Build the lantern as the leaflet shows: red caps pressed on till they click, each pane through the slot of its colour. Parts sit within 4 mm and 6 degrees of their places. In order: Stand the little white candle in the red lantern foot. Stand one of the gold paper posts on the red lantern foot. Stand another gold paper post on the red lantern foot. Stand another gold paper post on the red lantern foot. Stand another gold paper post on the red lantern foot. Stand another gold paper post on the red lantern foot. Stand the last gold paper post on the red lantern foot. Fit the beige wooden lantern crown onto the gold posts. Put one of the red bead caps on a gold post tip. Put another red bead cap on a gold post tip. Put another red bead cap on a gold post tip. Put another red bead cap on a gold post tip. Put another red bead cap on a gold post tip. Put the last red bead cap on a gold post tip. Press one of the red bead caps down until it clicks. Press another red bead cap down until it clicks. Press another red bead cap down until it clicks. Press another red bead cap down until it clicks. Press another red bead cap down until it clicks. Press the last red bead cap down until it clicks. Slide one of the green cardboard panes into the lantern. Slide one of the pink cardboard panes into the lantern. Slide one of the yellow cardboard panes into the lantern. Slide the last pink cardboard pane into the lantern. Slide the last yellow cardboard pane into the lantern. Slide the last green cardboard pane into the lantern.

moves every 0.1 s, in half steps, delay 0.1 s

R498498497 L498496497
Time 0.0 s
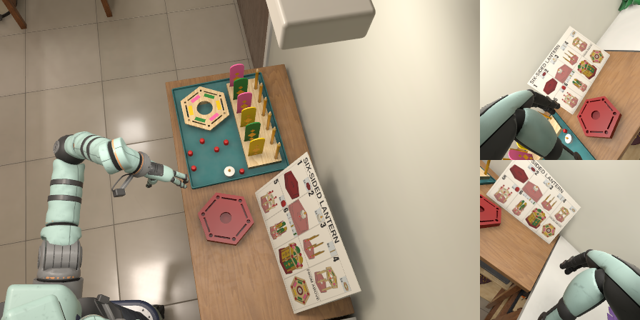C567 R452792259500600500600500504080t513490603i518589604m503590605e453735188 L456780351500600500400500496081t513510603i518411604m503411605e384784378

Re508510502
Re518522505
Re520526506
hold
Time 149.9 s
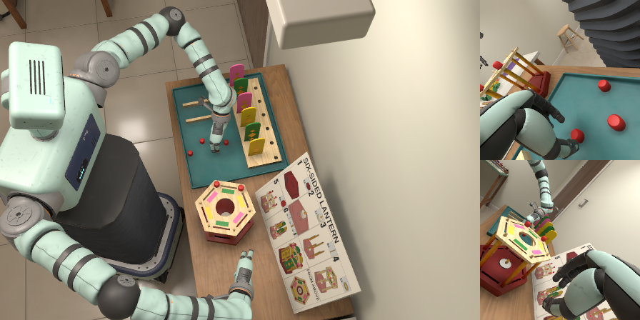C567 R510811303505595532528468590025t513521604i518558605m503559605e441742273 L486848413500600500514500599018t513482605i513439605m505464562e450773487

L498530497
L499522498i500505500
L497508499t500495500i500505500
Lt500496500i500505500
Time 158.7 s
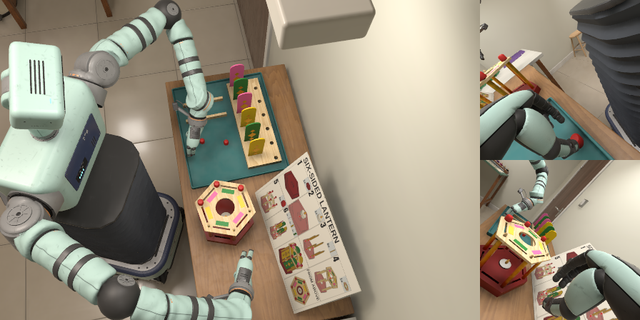C567 R510810303505595532528468590025t513521604i518558605m503559605e441742273 L462847409479598499496500600018t512482605i512439606m506464562e447769490

hold
hold
hold
hold
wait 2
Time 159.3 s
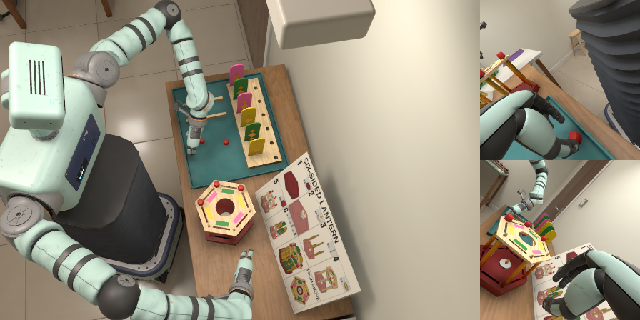C567 R510811303505595532528468590025t513521604i518558605m503559605e441742273 L462848409479598499497500600018t512482605i512439606m506464562e447769490

hold
L500512496
L498526494t500495500i500506500
L497530495t500493500i500508500
L496528498i500508499
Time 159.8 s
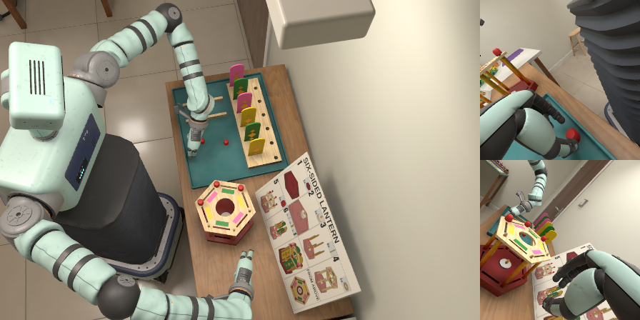C567 R510811303505595532528468590025t513521604i518558605m503559605e441742273 L463852408479598499497500600015t512480605i512442606m506464562e447772490

L498516501t500494499i501508499
Lt500495500i501507500
Lt500498499i500502499
Lt501496498i501504498m500500498
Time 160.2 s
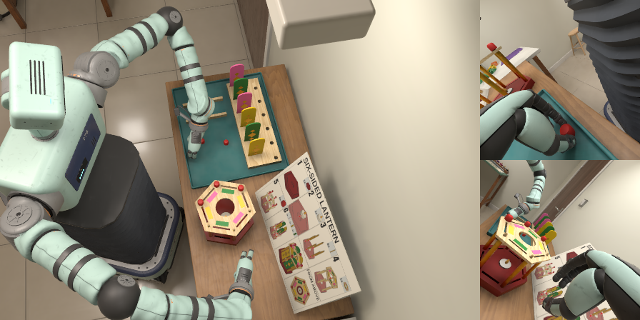C567 R510811303505595532528468590025t513521604i518558605m503559605e441742273 L463855409479598499497500600007t512475605i513448606m506464562e448775489

Lt501496498
Lt501493499i501506499m500500497
Lm500500497
hold
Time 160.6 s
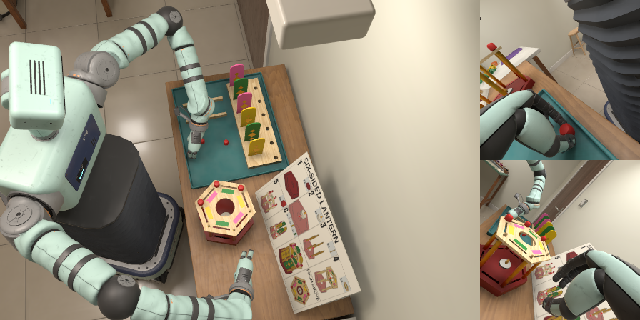C567 R510811303505595532528468590025t513521604i518558605m503559605e441742273 L463855409479598499497500600007t513475604i513448606m506464560e448775489

L497494499
L497482499
L499464498
L503440493500498500500
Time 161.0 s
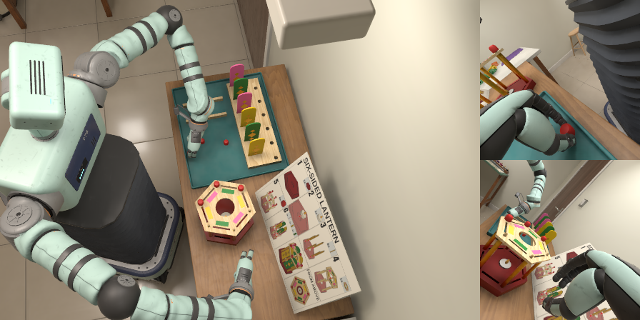C567 R510811303505595532528468590025t513521604i518558605m503559605e441742273 L463853408479598499497500600007t513475605i513448606m506464558e448774489

L507420488
L518410479500496500500e514452496
L529412467500496500500e523458488
L539420454500496500500
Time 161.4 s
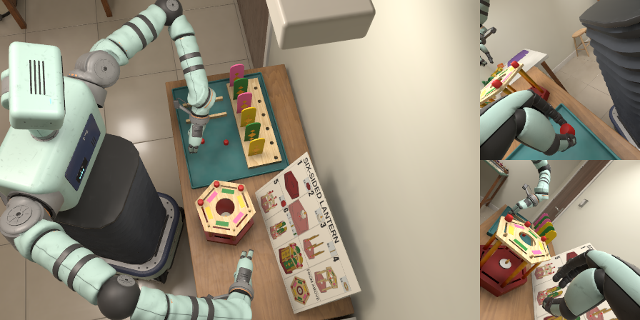C567 R510811303505595532528468590025t513521604i518558605m503559605e441742273 L466836405480598499494500600007t513475605i513448606m506464558e449764490

L545426445500494500500
L551438439498494501500
L555446434498494501500
L556454431500494500500
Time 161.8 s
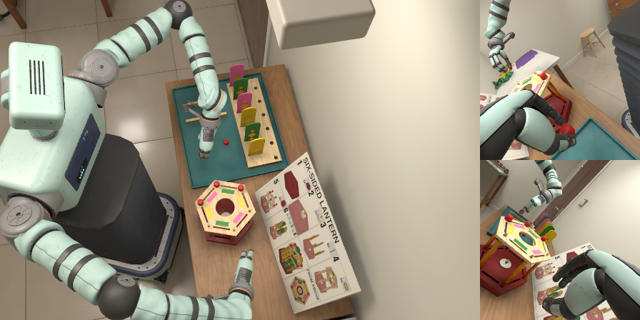C567 R510811303505595532528468590025t513521604i518558605m503559605e441742273 L477821393479598498490500600007t513475605i513448606m506464558e457760483

L558462427499494498500
L559468426499494498500
L561474425499494498500
L562480422499492498500
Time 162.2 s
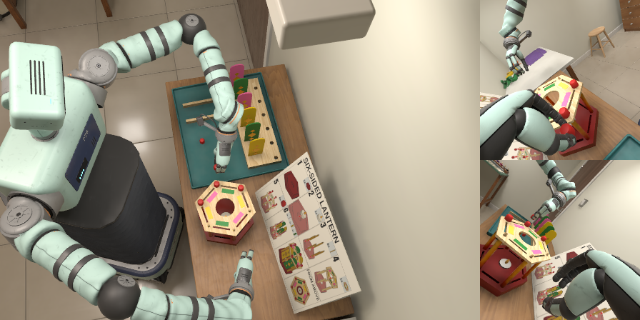C567 R510811303505595532528468590025t513521604i518558605m503559605e441742273 L490813377479598497486500599007t513475605i513448606m506464558e468760469

L559486422499492498500
L559492422501494497500e533504410
L559498422501494497500e528506403
L558506424e520514402
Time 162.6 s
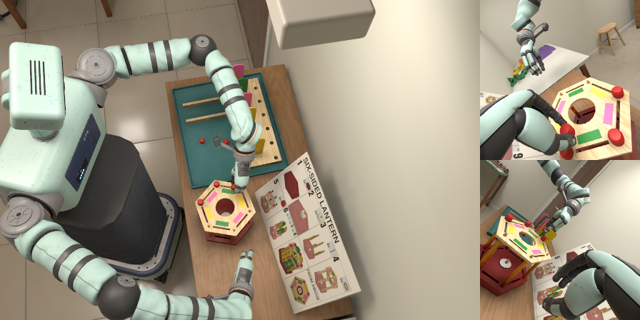C567 R510811303505595532528468590025t513521604i518558605m503559605e441742273 L504811359479598496481499598007t513475605i513448606m506464558e477761451

L553514430498496497500
L535518451
L519518474
L507512493
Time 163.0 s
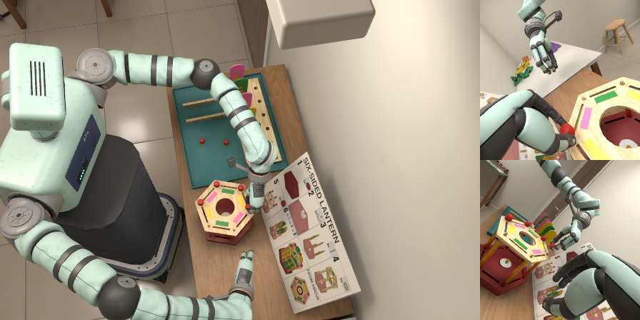C567 R510811302505595532528468590025t513521604i518558605m503559605e441742273 L514814346479598496480500598007t513475605i513448606m506464558e479764432

hold
hold
L498498501
hold
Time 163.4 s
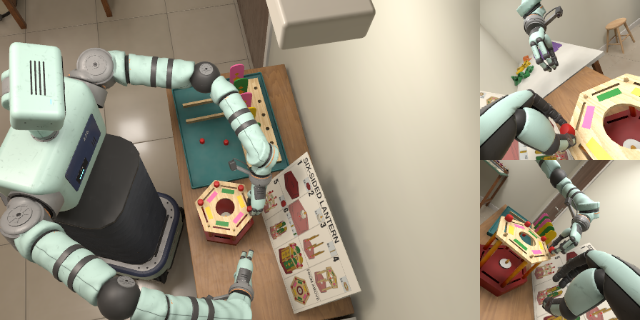C567 R510811303505595532528468590025t513521604i518558605m503559605e441742273 L515816345480598495479500598007t513475605i513448606m506464558e479766430

hold
L498500501
L499504503
L498506504
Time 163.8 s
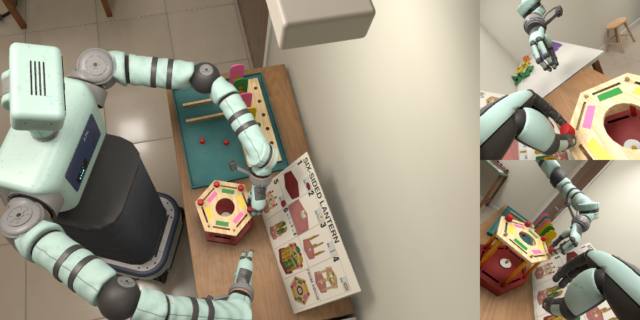C567 R510811302505595532528468590025t513521604i518558605m503559605e441742273 L515816345480598495479500598007t513475605i513448606m506464558e479766430

L497506502
L498510501
L498512501
L496506500
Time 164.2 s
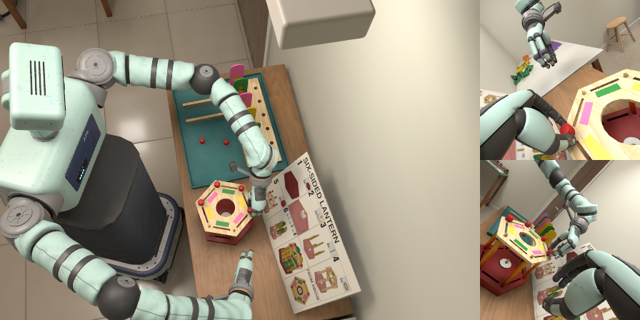C567 R510811303505595532528468590025t513521604i518558605m503559605e441742273 L515819345480598495479500598007t513475605i513448606m506464558e479767429

hold
hold
hold
hold
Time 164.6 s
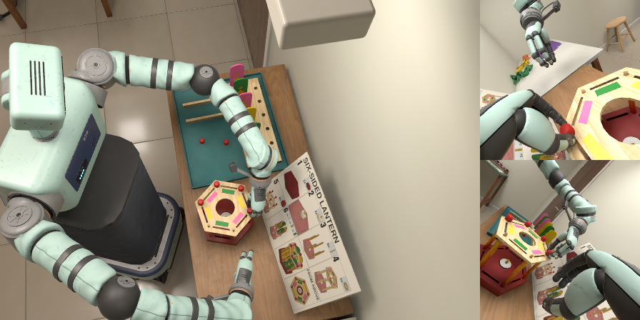C567 R510811303505595532528468590025t513521604i518558605m503559605e441742273 L515819345480598495479500598006t513475605i513448606m506464558e479768429

hold
L498498504
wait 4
Lt500497499i500503499
Lt500501500i500501500
Li500499500
Lt500501500i500498500
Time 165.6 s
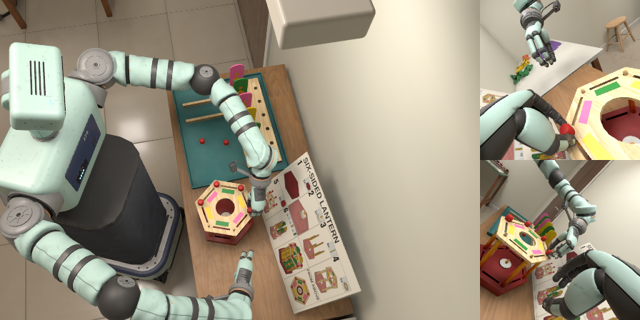C567 R510811303505595532528468590025t513521604i518558605m503559605e441742273 L515819345480598495479500598008t513476605i513448606m506464558e479768430

Lt500502500i500497500
Lt500503500i500497500
Lt500505500i500494500m500500502
Lt500503500
Li500497500
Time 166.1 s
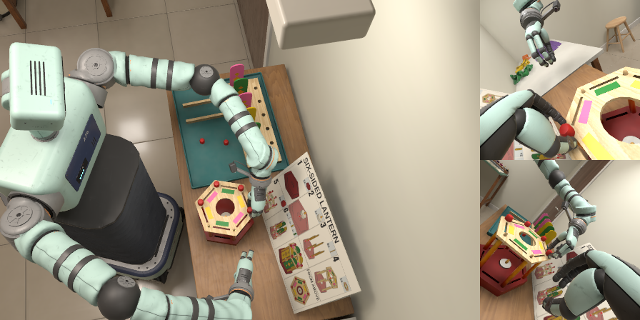C567 R510811303505595532528468590025t513521604i518558605m503559605e441742273 L515820345480598495479500598013t513479605i513444606m506464558e479768430

Lm500500502
Lm500500502
Li500501499
L497488502t500502499i500498499
L497474502t500502500
